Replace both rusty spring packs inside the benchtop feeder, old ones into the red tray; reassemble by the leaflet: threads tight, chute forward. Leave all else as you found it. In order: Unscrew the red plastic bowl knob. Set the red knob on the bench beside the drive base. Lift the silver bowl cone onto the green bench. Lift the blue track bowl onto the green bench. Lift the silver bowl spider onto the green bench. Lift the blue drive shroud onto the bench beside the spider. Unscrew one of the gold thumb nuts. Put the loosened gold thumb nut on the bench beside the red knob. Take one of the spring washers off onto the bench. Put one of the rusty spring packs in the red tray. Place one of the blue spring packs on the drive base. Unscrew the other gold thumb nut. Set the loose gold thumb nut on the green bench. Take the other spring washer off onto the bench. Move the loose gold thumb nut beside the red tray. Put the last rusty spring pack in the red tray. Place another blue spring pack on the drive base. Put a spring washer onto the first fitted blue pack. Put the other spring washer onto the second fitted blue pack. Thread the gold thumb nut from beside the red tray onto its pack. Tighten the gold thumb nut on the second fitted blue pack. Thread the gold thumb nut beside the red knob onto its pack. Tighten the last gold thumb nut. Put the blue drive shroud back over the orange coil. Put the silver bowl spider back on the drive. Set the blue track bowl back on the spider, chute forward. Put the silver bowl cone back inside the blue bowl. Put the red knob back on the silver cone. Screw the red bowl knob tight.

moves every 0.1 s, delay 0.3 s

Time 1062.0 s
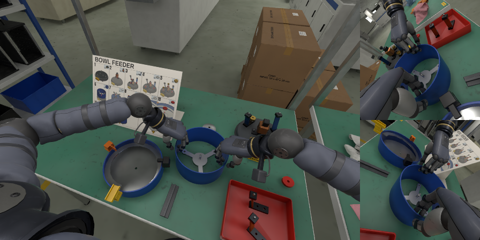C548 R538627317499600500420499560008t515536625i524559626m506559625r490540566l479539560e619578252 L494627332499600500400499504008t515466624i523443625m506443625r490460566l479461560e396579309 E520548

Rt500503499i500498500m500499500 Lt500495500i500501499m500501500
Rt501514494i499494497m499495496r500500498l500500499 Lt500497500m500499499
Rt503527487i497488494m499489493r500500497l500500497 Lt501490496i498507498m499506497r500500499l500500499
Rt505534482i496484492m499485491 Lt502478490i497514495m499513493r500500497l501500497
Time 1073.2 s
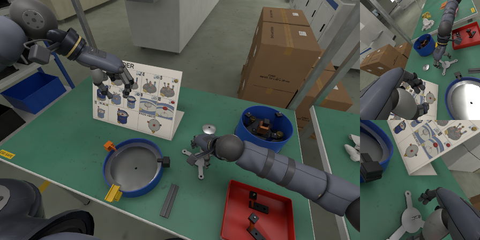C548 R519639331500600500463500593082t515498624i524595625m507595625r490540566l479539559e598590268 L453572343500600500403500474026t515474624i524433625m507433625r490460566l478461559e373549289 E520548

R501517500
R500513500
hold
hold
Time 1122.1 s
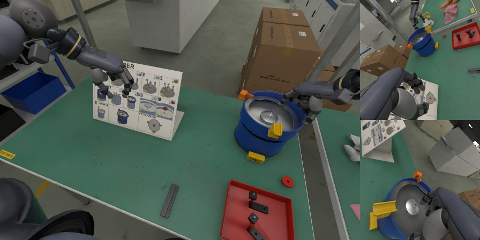C548 R591589335503600503455499589046t515506624i515588625m506544574r490540566l478539560e630559241 L453572343500600500403500474025t515473624i523433625m506433625r490459566l478461560e373548289 E520548

R510537466498495501500t500501500i500498500
R508543472499495501500t500507500i500493500m500500499r500500499l501500499
R506548478499496501500t500501500i500498500m500500501r501500500l501500500
R504550483t501508499i501491499m500500499r500500498l501500498
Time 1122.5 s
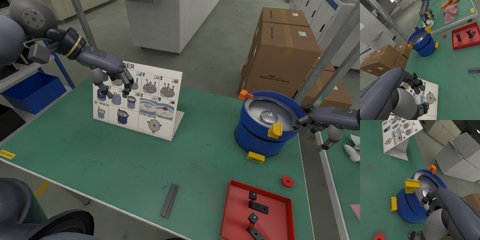C548 R595601317501600501447500585038t515511624i515583625m506544574r490540566l478539560e634560223 L453572343500600500403500474025t515473624i523433625m506433625r490459566l478461560e373548289 E520548

R503551488499499501500t500498500i500502500m500500501r500500501l500500501
R502551492500499501500
R502548495500499500500r500500501l500500501
R501541497e497511504
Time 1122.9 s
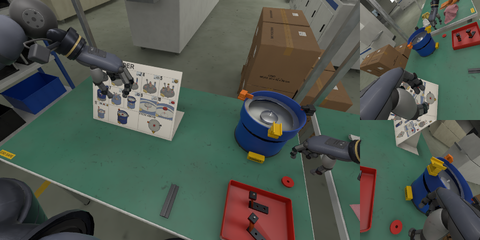C548 R597622309500600500444500583029t516516624i516576625m506544574r490540565l479539559e634565215 L453572343500600500403500474025t515473624i523433625m506433625r490459566l478461560e373548289 E520548

R500528499e498507504
R500512500
hold
hold
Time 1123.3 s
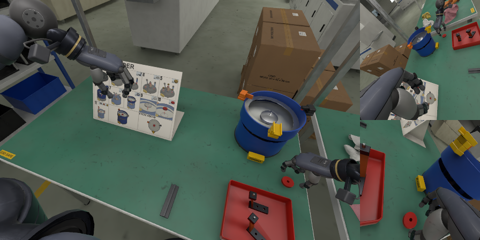C548 R598639308500600500443500582035t515512624i515581625m506544574r490540566l479539560e632570215 L453572343500600500403500474025t515473624i523433625m506433625r490459566l478461560e373548289 E520548

hold
R500500500
R500504499
R500512499500499500500
R500516499
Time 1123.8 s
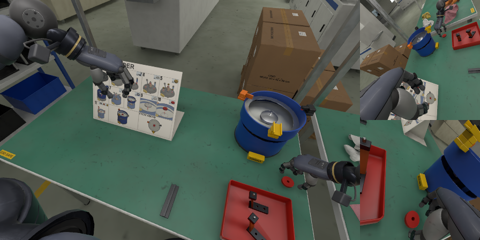C548 R598640308500600500443500582035t515512624i515581625m506544574r490540566l479539560e632570216 L453572343500600500403500474025t515473624i523433625m506433625r490459566l478461560e373548289 E520548

R500513500
R500508500
hold
hold
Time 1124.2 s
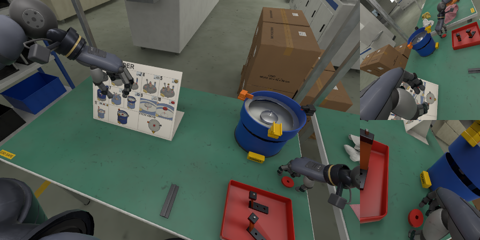C548 R598645308500600500442500582035t515512624i515581625m506544574r490540566l479539560e632572216 L453572343500600500403500474025t515473624i523433625m506433625r490459566l478461560e373548289 E520548

Rt500505500i500496500
Rt500506500i500495500
Rt500506500i500495500
Rt500504500i500495500
Rt500504500i500495500
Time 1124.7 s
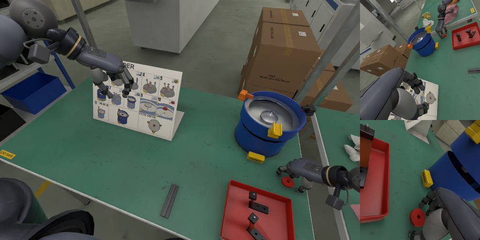C548 R598646308500600500442500582032t515514624i515579625m506544574r490540566l479539560e632572216 L453572343500600500403500474025t515473624i523433625m506433625r490459566l478461560e373548289 E520548

Rt500504500i500495500
Rt500504500i500495500
Rt500500499i500499500
Rt500506499i500493499m500500499r500500499l500500499
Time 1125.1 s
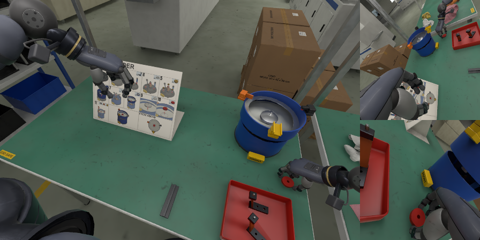C548 R598646308500600500442500582024t515520624i515573625m506544574r490540566l479539560e632572216 L453572343500600500403500474025t515473624i523433625m506433625r490459566l478461560e373548289 E520548

Rt501513498i502487497m500500497r500500497l500500497
Rt501517496i502483495l501500497
Rm500500497r500500497
Rt501518496i502483496m500500497r500500497l501501497
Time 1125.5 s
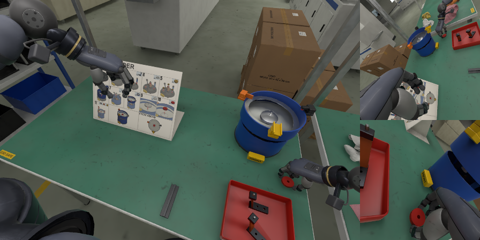C548 R598646308500600500442500582022t515521624i515571626m506544574r490540566l479539559e631572216 L453572343500600500403500474025t515473624i523433625m506433625r490459566l478461560e373548289 E520548

Rm500500497
Rm500500497r500500497
R500499500m500500497r500500497l500500498
R500494500
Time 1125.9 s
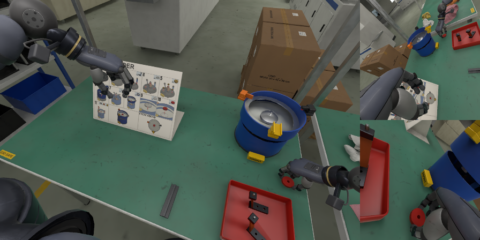C548 R598646308500600500442500582020t515522624i515570625m506544570r490540562l479540556e631572216 L453572343500600500403500474025t515473624i523433625m506433625r490459566l478461560e373548289 E520548

R500486500i502482495m500500497r500501497l500500498
R500476500
R500467501m500500497l500501498
R499458503500499500500
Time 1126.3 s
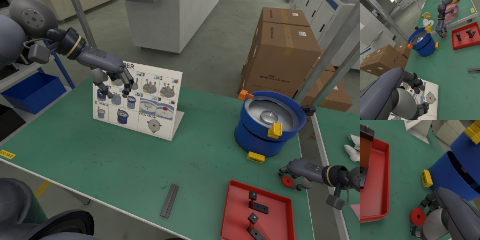C548 R598644308500600500442500582020t516522624i515571625m506544566r490540559l479540553e632571216 L453572343500600500403500474025t515473624i523433625m506433625r490459566l478461560e373548289 E520548

R499451505500498500500m500501498r499501499
R498449508500497500500
R497448512500497500500e502487512
R496450517500496500500r500502499l500501500e501489519
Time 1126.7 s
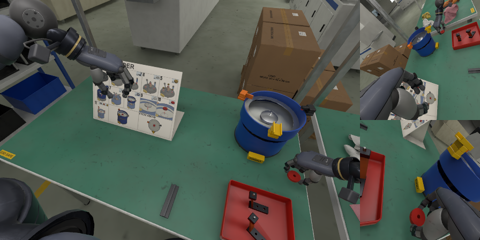C548 R598629308500600500442500581020t516522624i515570625m506544563r490541557l478541551e633566215 L453572343500600500403500474025t515473624i523433625m506433625r490459566l478461560e373548289 E520548

R495452521500494500500e499492527
R493456528499492500500e496495537
R491461534499491500500e492496546
R489469541500489500500e488495550
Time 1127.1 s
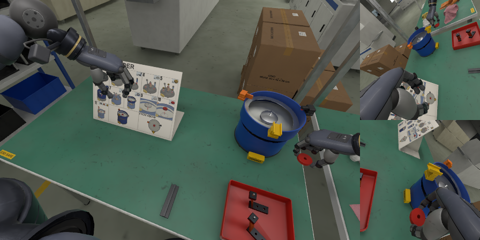C548 R596607314500600501437500578021t516522624i515570625m506545562r490542556l478542551e634562222 L453572343500600500403500474025t515473624i523433625m506433625r490459566l478461560e373548289 E520548

R488477545500487500500
R488488549500486500500
R487499550500486500500
R488511548501487500500
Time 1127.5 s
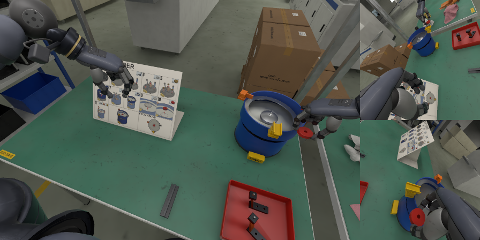C548 R592591330500600500426500567021t516522624i515570625m506545562r490543556l478542551e628559244 L453572343500600500403500474025t515473624i523433625m506433625r490459566l478461560e373548289 E520548

R489520543501488499500
R493526531501491499500
R496527518501495499500
R499518507
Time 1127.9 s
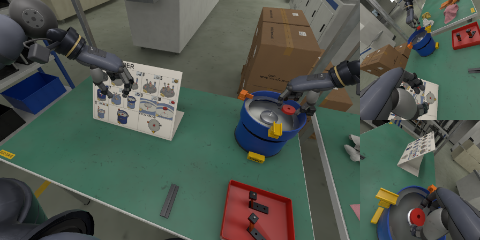C548 R587593351499600500414499551021t516522624i515570625m506545562r490543556l478542551e614560267 L453572343500600500403500474025t515473624i523433625m506433625r490459566l478461560e373548289 E520548

R500506502
hold
R501500499500500500500
R501500500
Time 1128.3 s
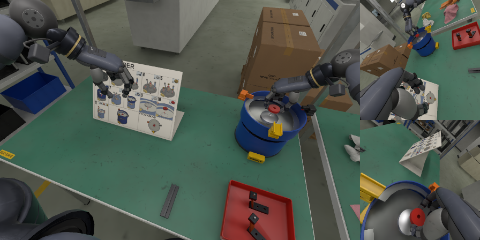C548 R585601358500600500411500545020t516522624i515570625m506545562r490543556l478542551e609562272 L453572343500600500403500474025t515473624i523433625m506433625r490459566l478461560e373548289 E520548

hold
R500500500
hold
R500503500
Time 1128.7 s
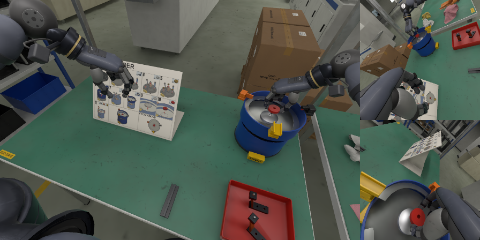C548 R585601358500600500411500545020t516522624i515570625m506545562r490543556l478542551e609562272 L453572343500600500403500474025t515473624i523433625m506433625r490459566l478461560e373548289 E520548

R500505500
R499506500
R500506500
R500507500
R500506500500502500500
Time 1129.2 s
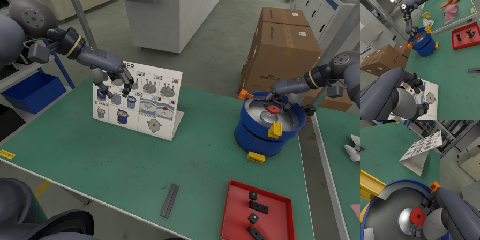C548 R585603358500600500411500545020t516522624i515570625m506545562r490543556l478542551e609563272 L453572343500600500403500474025t515473624i523433625m506433625r490459566l478461560e373548289 E520548

R500503500500509500500e508500492
R500501500500516501500
R500499500500519501500
R500500500500519500500
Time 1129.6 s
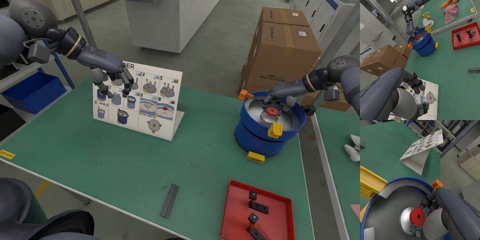C548 R585605358500600500412500547021t516522624i515570625m506545562r490543556l478542551e610564271 L453572343500600500403500474025t515473624i523433625m506433625r490459566l478461560e373548289 E520548

R500500500500519500500
R499500500500519500500
R499500500500520500500
R500500500500520500500
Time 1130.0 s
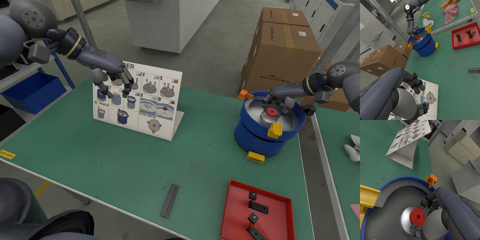C548 R585606358500600500428500570021t515522624i515570625m506545562r490543556l478542551e615565265 L453572343500600500403500474025t515473624i523433625m506433625r490459566l478461560e373548289 E520548

R500500500500519500500
R500500500500519500500
R500500500500520500500e504494497
R500500500500518500500
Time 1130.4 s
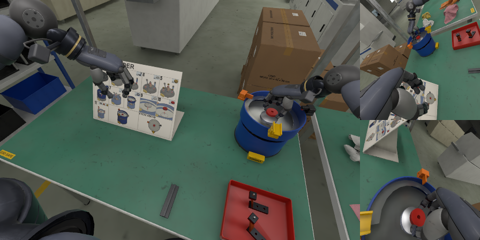C548 R585606358500600500451500587021t515522624i515570625m506545562r490543556l478542551e618564261 L453572343500600500403500474025t515473624i523433625m506433625r490459566l478461560e373548289 E520548

R500500500500511500500
hold
R499499500500501500500
hold
